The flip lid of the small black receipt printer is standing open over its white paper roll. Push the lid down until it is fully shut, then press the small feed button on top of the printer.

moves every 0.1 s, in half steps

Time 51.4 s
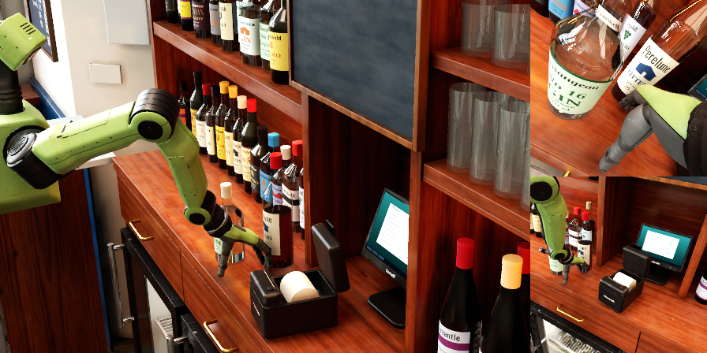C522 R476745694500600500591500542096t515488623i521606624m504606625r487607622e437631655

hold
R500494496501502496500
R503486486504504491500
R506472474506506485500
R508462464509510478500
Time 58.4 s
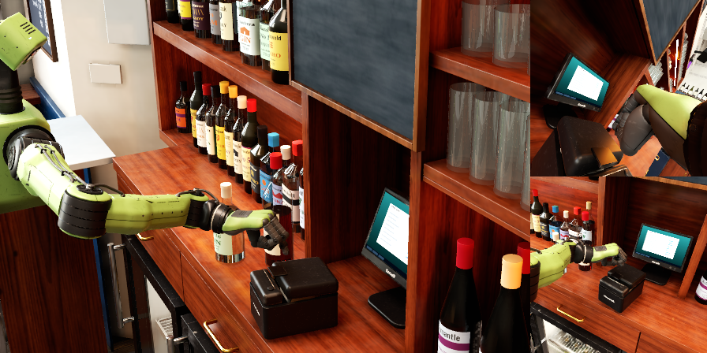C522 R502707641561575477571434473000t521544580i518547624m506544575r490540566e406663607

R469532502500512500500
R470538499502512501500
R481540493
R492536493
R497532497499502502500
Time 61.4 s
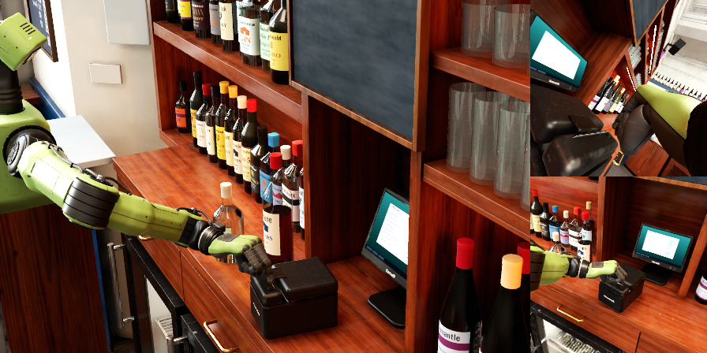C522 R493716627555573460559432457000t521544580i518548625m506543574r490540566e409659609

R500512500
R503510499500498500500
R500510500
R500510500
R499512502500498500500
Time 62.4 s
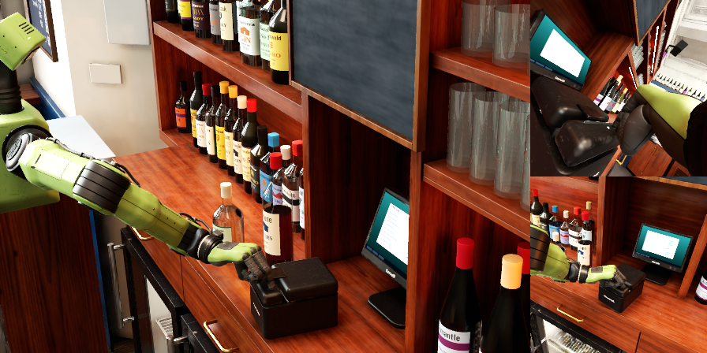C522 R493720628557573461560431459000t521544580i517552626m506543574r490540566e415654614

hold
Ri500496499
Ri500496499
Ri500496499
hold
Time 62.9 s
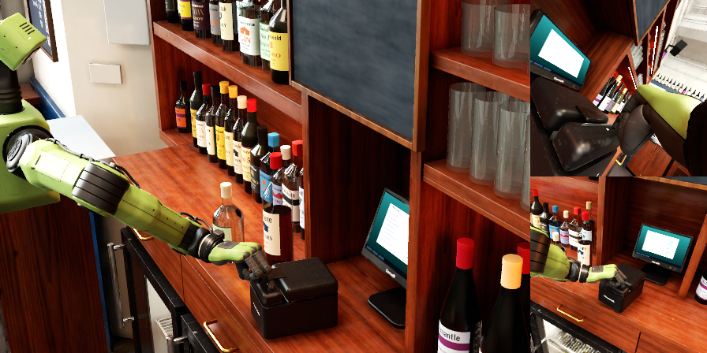C522 R493720627557573461560431459000t521544580i517549625m506543574r490540566e414655613

R501492498499502502500
R500470500499504502500i500496499
R495450502500508500500
R486434507499512497500i500501500
R478430513499516497500i500503501
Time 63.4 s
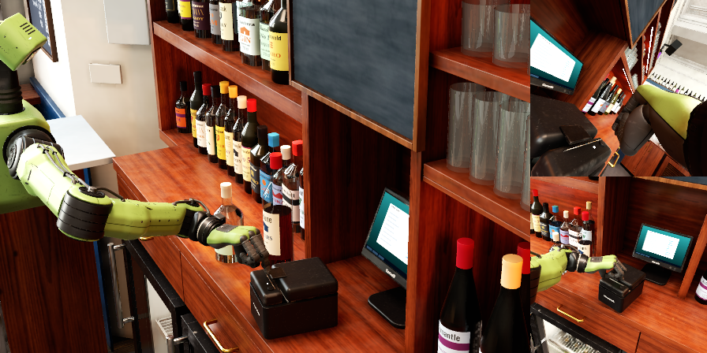C522 R492710627554573458558431456000t521544580i518545623m506543574r490540566e406665607

R472430517497516497500
R467432517497516497500i500501501
R466434514497514497500i500501500
R469442513498510499500
R475456509498508499500
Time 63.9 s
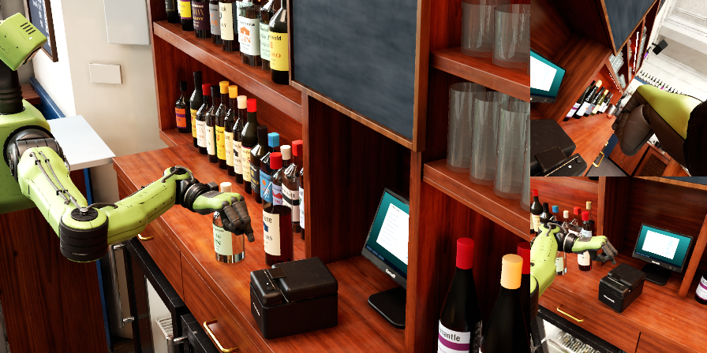C522 R483692632549571450550430450000t521544580i518546624m506543574r490540566e404676607

R483472504i499502501
Ri499502501
hold
R500500500
hold
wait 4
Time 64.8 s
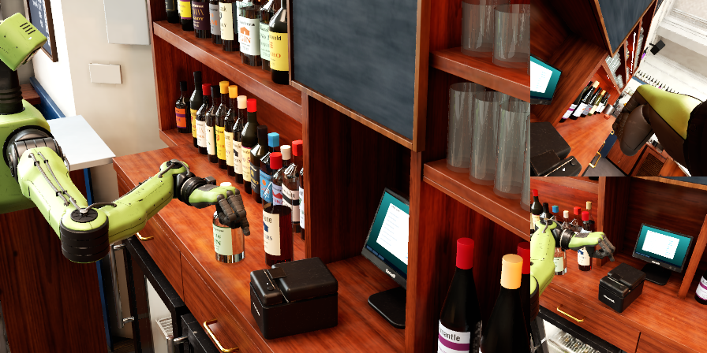C522 R482689632549571449549429449000t521544580i517547624m506543574r490540566e405676607

Rt500500502i499504501
Rt500500515i498518504m499501511r500499505
Rt497484537i499537505m499510532r499502526
Rt495456542i503551501m498538547r498529551
Rt495445527i504542497m499559538r497557550
Rt497460508i503526496m499553519r499559529
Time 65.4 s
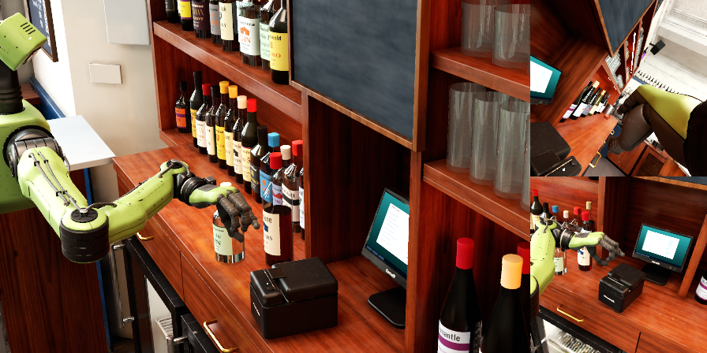C522 R482689632549571449549429449061t516508626i519593628m504576622r488563616e405676607

Rt499480497i502513496r500536507
Ri502506498r500518498
Rr500510498
Rm500501500
hold
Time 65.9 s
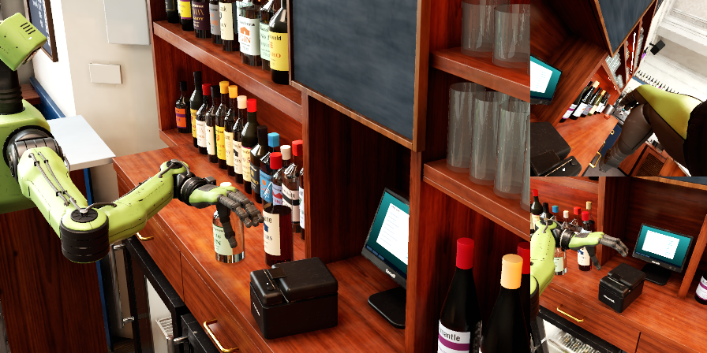C522 R482689632549571449549429449096t515488623i521606624m504606626r488605622e405676607

hold
hold
hold
hold
hold
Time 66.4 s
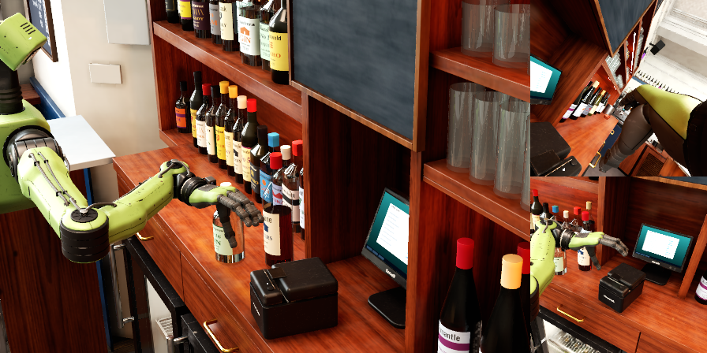C522 R482689632549571449549429449096t515488623i521606624m504606626r488607621e405676607

hold
hold
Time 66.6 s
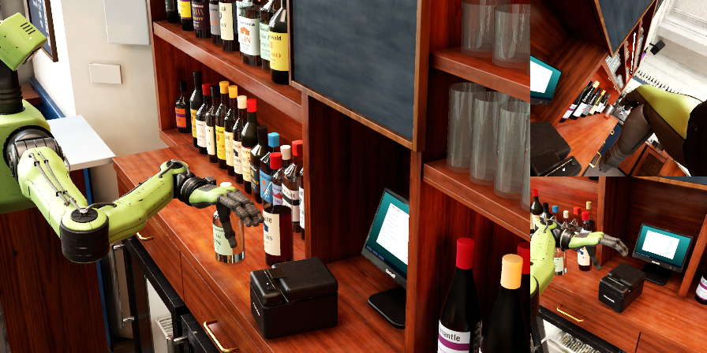C522 R482689632549571449549429449096t515488623i521606624m504606626r488607621e405676607

hold
hold
hold
hold
hold
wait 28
done
